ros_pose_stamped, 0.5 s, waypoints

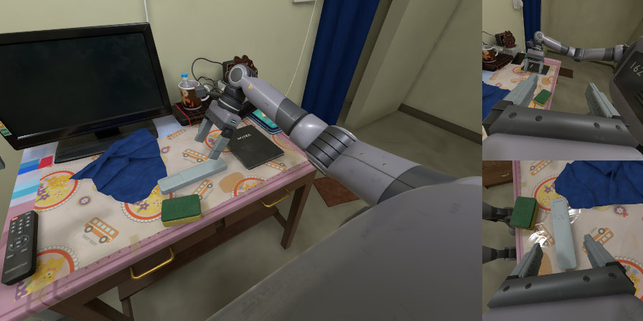R 581 -204 99, 0 59 -81, 100 1 0, 82. L 398 121 302, 5 -98 -19, -100 -6 2, 94. Camera 130 -43 470, 63 -39 -67, -52 -85 0
right_pose: {position: {x: 0.5813, y: -0.2042, z: 0.0990}, orientation: {x: -0.668, y: -0.677, z: -0.219, w: 0.219}}
right_gripper: {position: 0.0820}
left_pose: {position: {x: 0.3978, y: 0.1211, z: 0.3021}, orientation: {x: 0.564, y: -0.525, z: 0.458, w: 0.443}}
left_gripper: {position: 0.0940}

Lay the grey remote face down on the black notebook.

right_pose: {position: {x: 0.5800, y: -0.1825, z: 0.0635}, orientation: {x: -0.670, y: -0.675, z: -0.221, w: 0.216}}
right_gripper: {position: 0.0790}
left_pose: {position: {x: 0.3976, y: 0.1209, z: 0.3023}, orientation: {x: 0.564, y: -0.525, z: 0.458, w: 0.443}}
